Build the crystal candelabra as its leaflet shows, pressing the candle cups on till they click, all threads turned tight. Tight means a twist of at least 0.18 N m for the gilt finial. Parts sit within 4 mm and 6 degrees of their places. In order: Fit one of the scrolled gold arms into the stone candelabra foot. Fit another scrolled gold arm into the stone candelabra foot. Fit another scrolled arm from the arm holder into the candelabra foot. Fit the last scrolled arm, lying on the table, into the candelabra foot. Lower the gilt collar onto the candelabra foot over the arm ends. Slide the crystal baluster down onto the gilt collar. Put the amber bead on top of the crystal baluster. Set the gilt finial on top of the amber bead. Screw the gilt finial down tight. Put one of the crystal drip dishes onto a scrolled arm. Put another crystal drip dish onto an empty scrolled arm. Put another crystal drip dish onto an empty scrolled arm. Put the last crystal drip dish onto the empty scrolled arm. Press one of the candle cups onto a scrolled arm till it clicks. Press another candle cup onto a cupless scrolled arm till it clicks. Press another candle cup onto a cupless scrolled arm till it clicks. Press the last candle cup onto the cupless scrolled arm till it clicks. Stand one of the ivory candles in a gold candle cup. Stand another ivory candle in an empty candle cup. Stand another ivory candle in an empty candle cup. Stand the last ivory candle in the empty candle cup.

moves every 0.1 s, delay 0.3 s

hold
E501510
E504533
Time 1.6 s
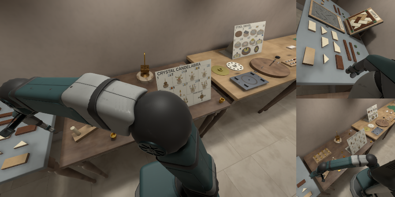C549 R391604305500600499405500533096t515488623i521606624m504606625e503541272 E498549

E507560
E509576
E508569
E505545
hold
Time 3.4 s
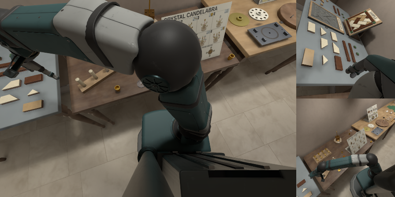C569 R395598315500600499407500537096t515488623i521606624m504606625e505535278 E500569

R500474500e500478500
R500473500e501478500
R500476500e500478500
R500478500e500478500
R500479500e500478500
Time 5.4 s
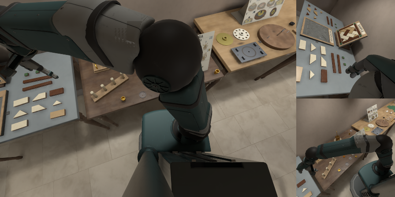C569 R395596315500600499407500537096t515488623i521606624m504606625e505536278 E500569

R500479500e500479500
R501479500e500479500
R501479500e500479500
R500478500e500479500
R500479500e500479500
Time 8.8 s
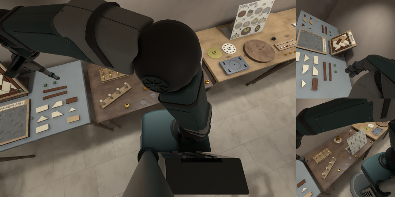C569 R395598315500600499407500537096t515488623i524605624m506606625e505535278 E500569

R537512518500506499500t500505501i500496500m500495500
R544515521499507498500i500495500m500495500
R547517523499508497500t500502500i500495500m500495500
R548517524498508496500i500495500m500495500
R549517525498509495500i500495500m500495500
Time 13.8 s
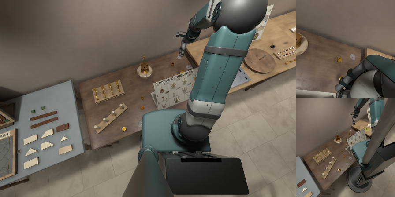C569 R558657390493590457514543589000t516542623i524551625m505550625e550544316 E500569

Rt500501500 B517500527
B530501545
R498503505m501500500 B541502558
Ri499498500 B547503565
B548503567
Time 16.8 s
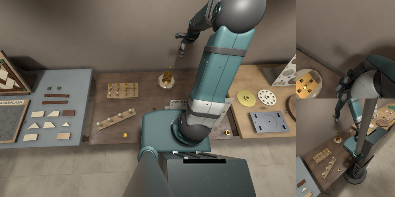C569 R558659390493590457514543589000t516542624i524550625m506549625e550545317 E500569

R500521500e500521500
R500519500e500520499
R500514500e500518497
hold
hold
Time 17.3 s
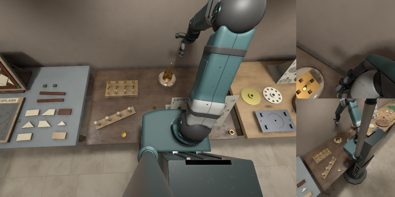C569 R558659390493590457514543589000t516542624i524550625m506549625e550545317 E500569

hold
hold
hold
R493506502500496500500
R486512504500492499500
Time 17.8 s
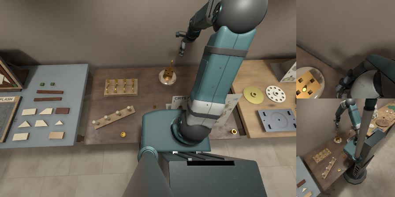C569 R558657390493590457514543589000t516542624i524550625m506549625e550544317 E500569

R480517506500484498500
R477519506500476496500
R476520506500472496500
R476521506500469495500
R476522506500468495500
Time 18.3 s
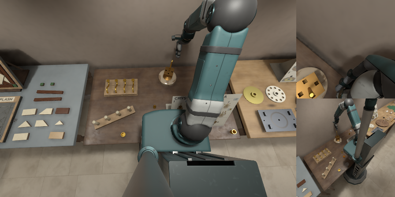C569 R552663392503590457499543590000t516542624i524550625m506549625e548546320 E500569

R477522506500468495500
R478523505500469495500
R479524504500469495500
R480525504501468495500
R481527503501468495500
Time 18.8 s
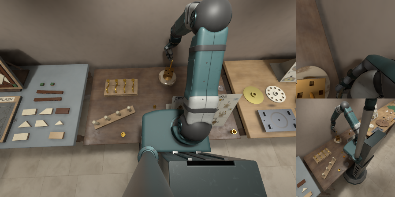C569 R541674396534588467454546576000t516542624i524550625m506549625e541553327 E500569

R483528503501469495500
R484529503501468495500
R486529502501468495500
R487531501501469495500
R489531502501472495500
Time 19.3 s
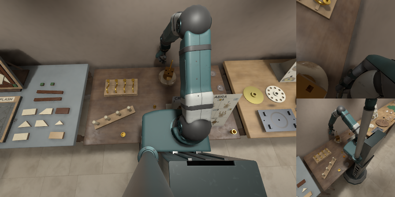C569 R532688399554584495424552540000t516542624i524550625m506549625e534562334 E500569

R491532502501475496500
R495527501501483497500
R497520501501492499500
R498510500500497500500
R499504500500499500500
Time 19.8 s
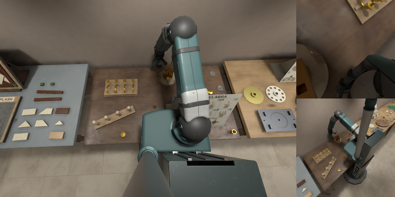C569 R526705401557578525419559499000t516542624i524550625m506549625e529574340 E500569

hold
R500499500
hold
hold
R500507500
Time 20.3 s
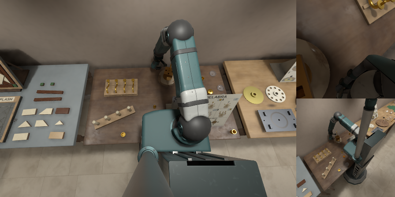C569 R526709402556578528420560495000t516542624i524550625m506549625e528578342 E500569

R500515500
R500520500
R500520498
R504515494500501500500
R508509491
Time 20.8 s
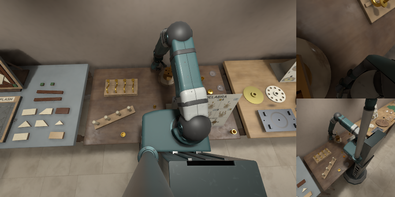C569 R526712402556578528420559495000t516542624i524550625m506549625e528580342 E500569

R510504490500501500500
R510501489i499495499m500497500
R512502486t502517493i497487495m499490495
R515502483t505532482i494479490m498482489
R518502481498501500500t507540473i492474486m497478485
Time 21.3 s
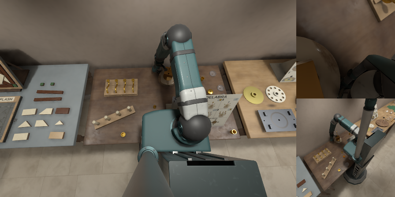C569 R528718399556578528420559497000t515543624i524551626m506550625e529584344 E500569

R520502479t506536475i491474486
R520503479497501499500t505532478m498487491
R519503479497501499500m499491494
R518503480
R517503481
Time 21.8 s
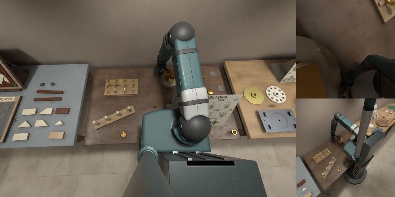C569 R533717395557577529420560499000t515552620i524552626m505538619e531581343 E500569

R514502484
R510502487t505524485i492477489m499494496
Rt503517489i495481492m499497498
Rt502511493i496486494m500501499
Rt500504496i499490496m499504502
